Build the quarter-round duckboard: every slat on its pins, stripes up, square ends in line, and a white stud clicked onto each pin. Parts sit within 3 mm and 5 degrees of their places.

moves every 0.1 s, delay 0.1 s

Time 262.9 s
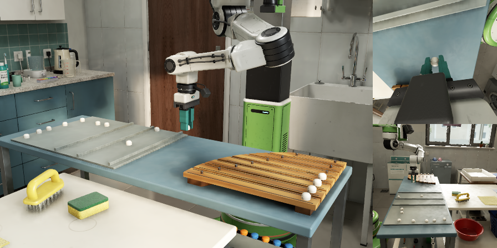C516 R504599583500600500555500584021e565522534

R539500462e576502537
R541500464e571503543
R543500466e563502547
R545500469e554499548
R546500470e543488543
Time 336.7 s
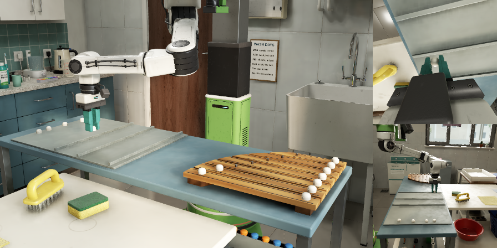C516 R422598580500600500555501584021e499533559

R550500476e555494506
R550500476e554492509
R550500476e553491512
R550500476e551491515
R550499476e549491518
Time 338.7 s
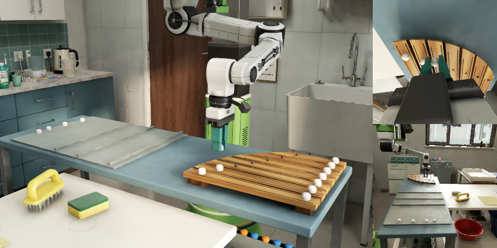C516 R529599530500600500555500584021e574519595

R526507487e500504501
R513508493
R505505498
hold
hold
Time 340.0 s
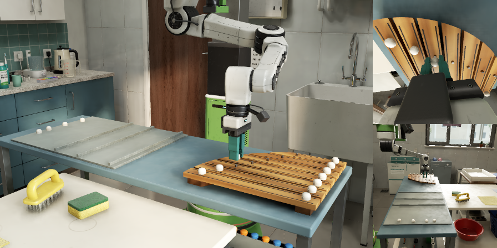C516 R539604525500600500555500584021e574522596

R500510500
R500508500
R500506500
R500505501
R500503500
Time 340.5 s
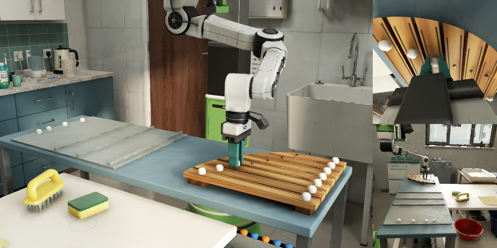C516 R539609525500600500555500584021e573525596

hold
hold
hold
R500503500
R500507500
R500508500
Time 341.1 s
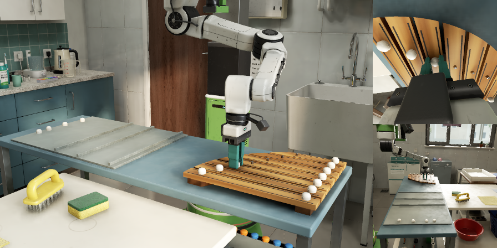C516 R539610525500600500555500584021e573526596

R500508500
R500509500
hold
hold
R500505500
R500502500
R500500500
R500498500
hold
hold
R500498500500500500512
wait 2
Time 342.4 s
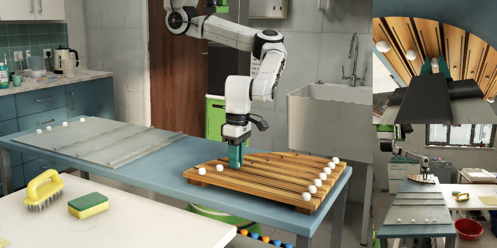C516 R539610525500600500555500584021e573526596

hold
hold
hold
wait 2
R499492501e501492498
R497484503
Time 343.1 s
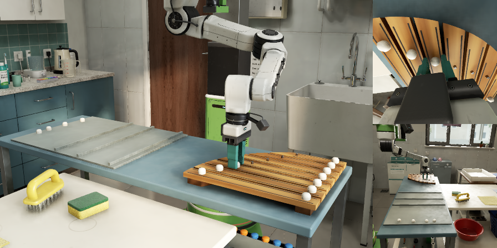C516 R539609525500600500555500584033e573526596

R487482513
R475484526
R465490535e507493508
R461496539e504496505
R460500541e502500503
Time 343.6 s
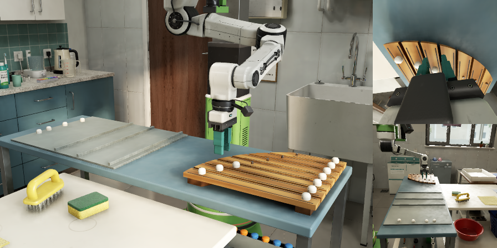C516 R527602536500600499555500584033e576521599

R459500542e499501499
R459500542
R459499541
R459500541
R460500542
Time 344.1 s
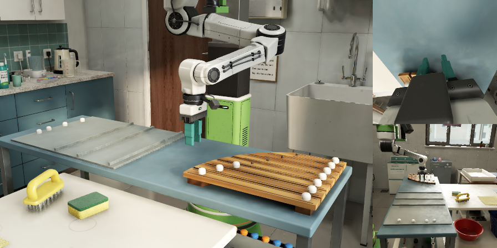C516 R505602558500600499555500584033e575522598

R460500542
R460500541
R459500541
R459499541
R460499541
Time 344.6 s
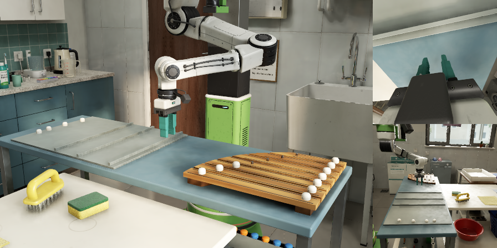C516 R484602580500600500555500584033e566529589

R460500541
R459500542
R459500542
R460500541
R460499541e436525483
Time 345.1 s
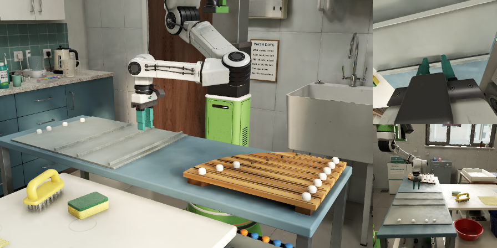C516 R462602602500600500555500584033e543543576

R460499541e428513481
R460500541e422503481
R459500541e421503488
R459500542e421502497
R460500542e423501505
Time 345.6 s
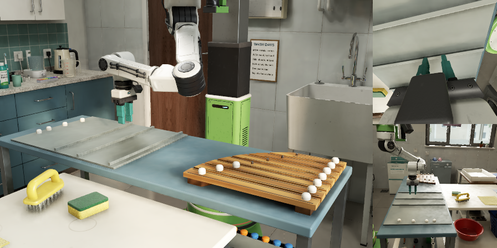C516 R440602623500600500555500584033e504550567

R460500541e429505514
R460499541e432502518
R460499542e434495521
R459500542e439496526
R459500541e447502532
